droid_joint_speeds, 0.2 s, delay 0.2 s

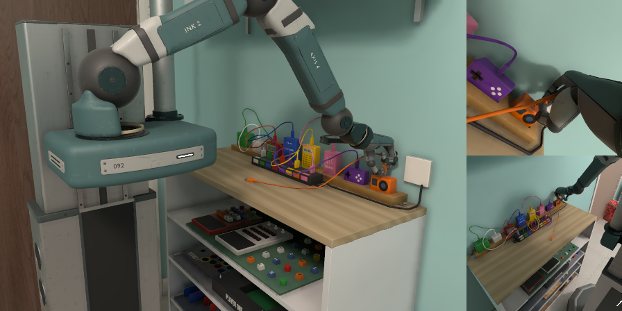R joints -76 54 93 -26 -9, 226 683 76, 19 34 -92, 11 92 37, 1, tips 17 35 106, 19 57 108, 7 45 62. Torso joints 712. Base. Camera 817 -266 376, -78 58 -24, 59 81 1

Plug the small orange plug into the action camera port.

[-0.01, 0.02, -0.01, -0.01, 0.00, 1.00, 0.000, 0.000, 0.000, 0.000, 0.000, 0.000, 0.000, 0.000, 0.000, 0.000, 0.000, 0.000, 0.00]
